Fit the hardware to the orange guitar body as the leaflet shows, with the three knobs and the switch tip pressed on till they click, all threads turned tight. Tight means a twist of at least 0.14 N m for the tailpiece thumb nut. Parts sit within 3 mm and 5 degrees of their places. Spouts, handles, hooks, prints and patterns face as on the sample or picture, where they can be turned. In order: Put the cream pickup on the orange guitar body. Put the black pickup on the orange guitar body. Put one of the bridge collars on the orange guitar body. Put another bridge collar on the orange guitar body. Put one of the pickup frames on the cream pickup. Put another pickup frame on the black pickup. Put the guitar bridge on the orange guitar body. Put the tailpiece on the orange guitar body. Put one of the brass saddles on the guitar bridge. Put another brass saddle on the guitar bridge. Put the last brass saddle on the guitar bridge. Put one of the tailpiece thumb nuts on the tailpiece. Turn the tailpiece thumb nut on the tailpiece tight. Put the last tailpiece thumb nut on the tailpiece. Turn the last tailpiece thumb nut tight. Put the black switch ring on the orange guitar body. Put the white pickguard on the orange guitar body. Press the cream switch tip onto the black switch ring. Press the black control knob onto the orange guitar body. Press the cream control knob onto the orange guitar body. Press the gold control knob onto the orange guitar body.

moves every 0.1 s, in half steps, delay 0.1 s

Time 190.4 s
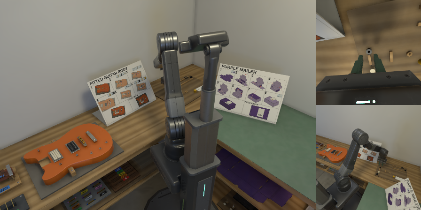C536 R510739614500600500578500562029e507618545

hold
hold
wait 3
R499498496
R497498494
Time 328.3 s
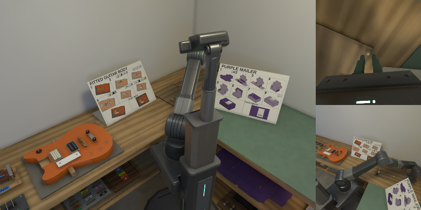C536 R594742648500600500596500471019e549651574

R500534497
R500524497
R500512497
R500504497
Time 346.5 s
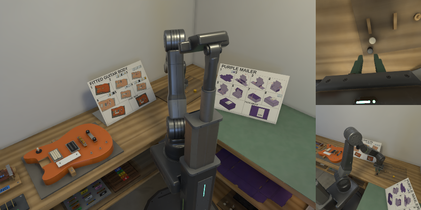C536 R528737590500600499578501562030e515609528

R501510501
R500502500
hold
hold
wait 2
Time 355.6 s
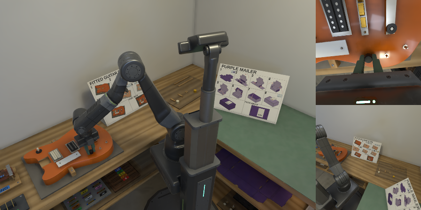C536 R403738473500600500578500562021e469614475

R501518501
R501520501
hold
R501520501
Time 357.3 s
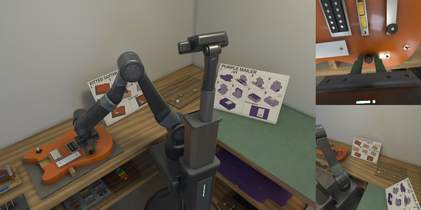C536 R403738473500600500578500562028e469615474

R501462501
R501448501
R506446506
R518466519
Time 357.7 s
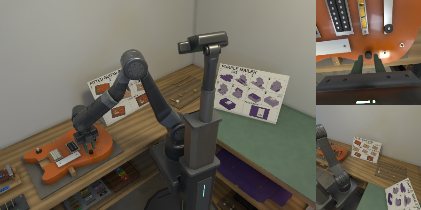C536 R403731473500600500578500562029e473612476

R533488535
R553498555
R568500571
R573500576
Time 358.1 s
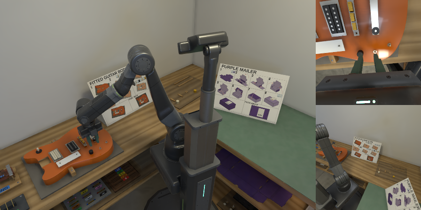C536 R410727480500600500578500562029e481609480

R573500576
R573500576
R576498576
R576498576
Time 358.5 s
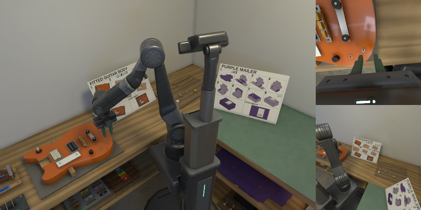C536 R426727497500600500578501562029e492605486

R575500578
R573500576
R573500576
R575498578
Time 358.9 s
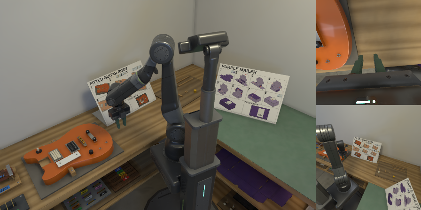C536 R442727514500600499578501562029e503603490

R575498578
R575500578
R572500578
R572500578
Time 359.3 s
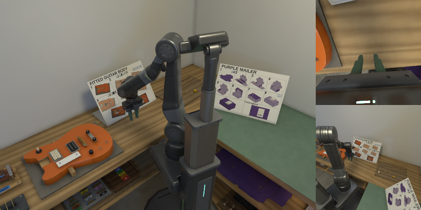C536 R458727530499600499578501562029e510602492

R575500578
R575500578
R573500579
R573500579
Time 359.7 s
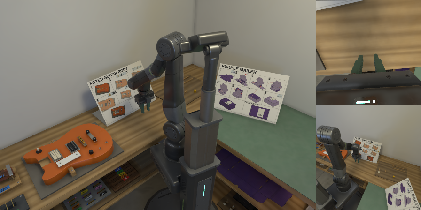C536 R475727547499600499578501562029e511602494

R573498579
R573498579
R573500579
R573500579
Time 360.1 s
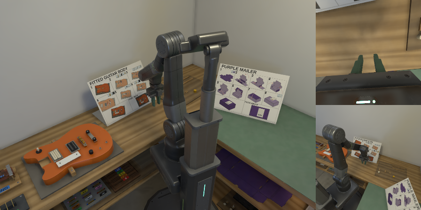C536 R491727564499600499578501562029e510603501

R575500578
R575500578
R572502578
R572512578
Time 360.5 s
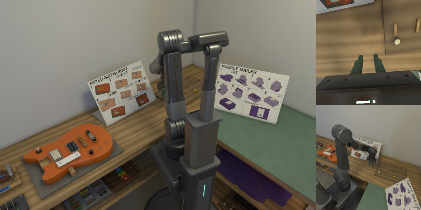C536 R507727580499600500578501562029e511605513

R571524576
R560542562
R544554546
R524544525
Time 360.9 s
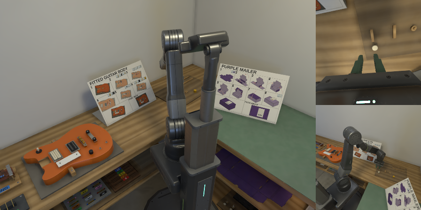C536 R522732596499600499578501562029e513610529

R507526510
R500510500
hold
hold
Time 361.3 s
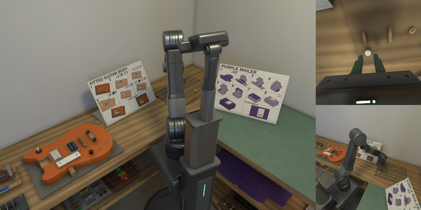C536 R525739599500600500578500562029e514613537

hold
hold
R499500496
R497500494
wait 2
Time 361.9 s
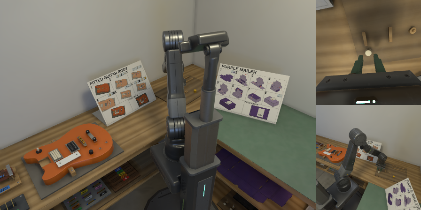C536 R525739599500600500578500562029e514613537

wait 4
R500502497
R500508497
R500520500
R500532500
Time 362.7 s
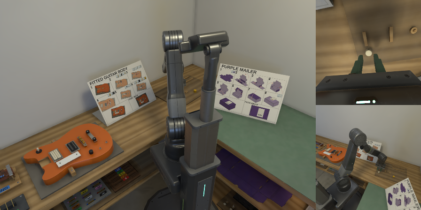C536 R525740599500600500578500562029e514613537

R499536499
R500534497
R500524497
R500514497
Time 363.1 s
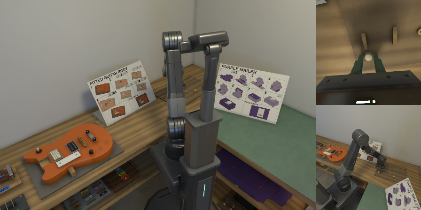C536 R524748599500600500578500562029e513616543

hold
hold
hold
R500498500500500500471
hold
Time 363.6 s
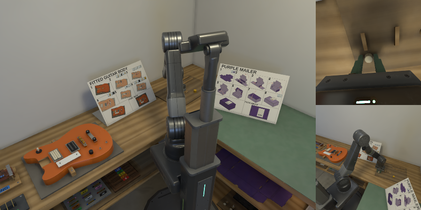C536 R525750599500600500578500562029e513617544

hold
hold
hold
hold
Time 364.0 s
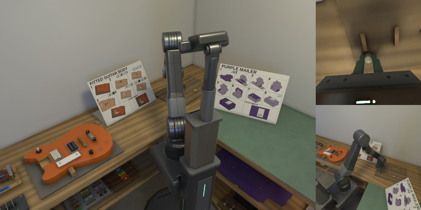C536 R525750599500600500578500562021e513617544

R500492497
R500482497
R499458496
R497430497
R489414486
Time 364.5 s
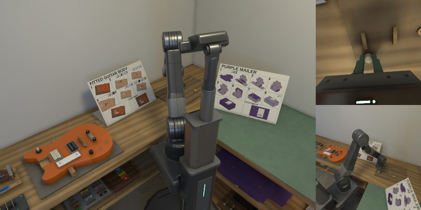C536 R525745599500600500578500562021e513615541

R474414470
R454434450
R438466432
R428488422
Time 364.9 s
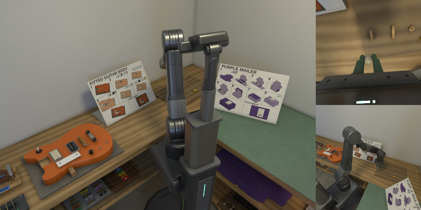C536 R519728593500600500578500562021e513608524

R427496421
R427500421
R425500419
R425500419
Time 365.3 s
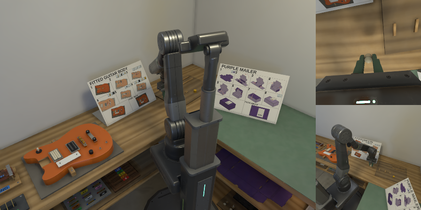C536 R503727576501600500578499562021e510604510

R425500422
R425500422
R427500421
R425500419
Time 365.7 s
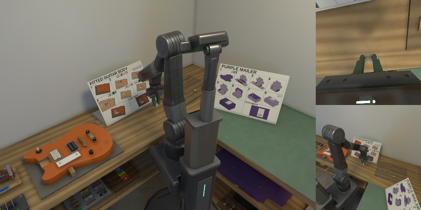C536 R487727559501600500578499562021e510602498

R424500421
R425500422
R425500422
R424500421
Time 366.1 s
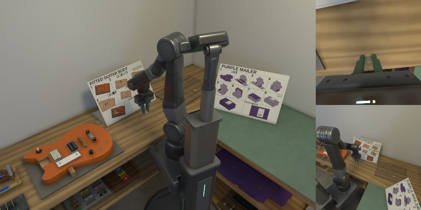C536 R471727542501600500578499562021e512602492

R424500421
R424500421
R424500421
R424500421
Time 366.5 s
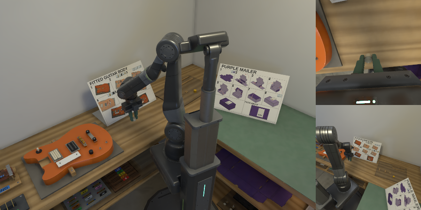C536 R454727524501600501578499562021e509602491

R424500421
R425502422
R425500422
R424500421
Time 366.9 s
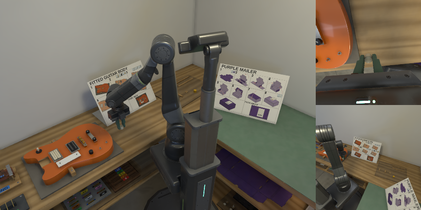C536 R438727507501600501578499562021e501603488

R424500421
R427508424
R429520426
R442530442
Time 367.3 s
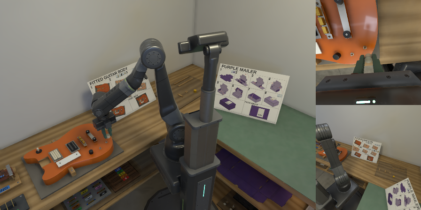C536 R422727490501600500578499562021e489606484

R464530465
R485522484
R496510496
hold
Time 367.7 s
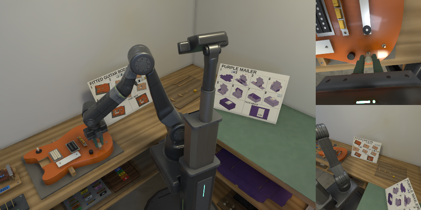C536 R413733481500600500578500562021e479609479

hold
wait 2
R503500503
hold
R503498503
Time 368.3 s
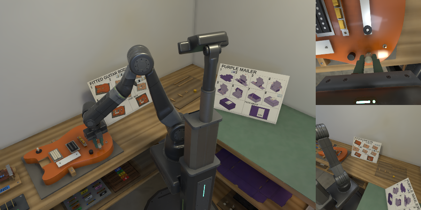C536 R413734481500600500578500562021e479609479

hold
hold
R501500501
R500502503
R500504503
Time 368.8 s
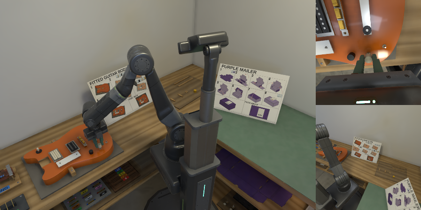C536 R413734481500600500578500562021e479609479

R500506503
R501508501
R501510501
R501510501
